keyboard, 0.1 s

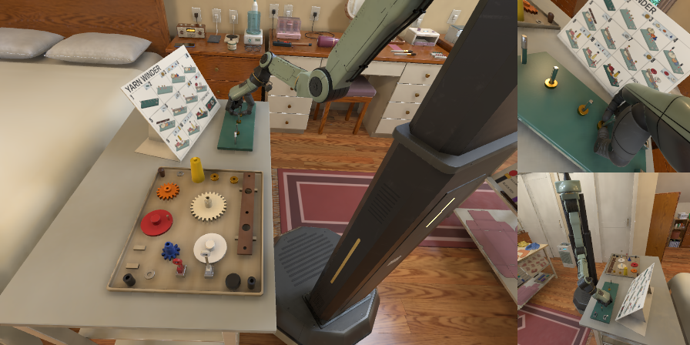R -58 610 983, -1 100 0, -100 -1 -6, 6, tips 21 38 129, 24 71 131, 8 54 76, -13 51 67. Base. Camera 630, 4 70 71, 100 -5 0

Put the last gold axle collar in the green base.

> x6 thumb 0 -1 0 index -1 1 1
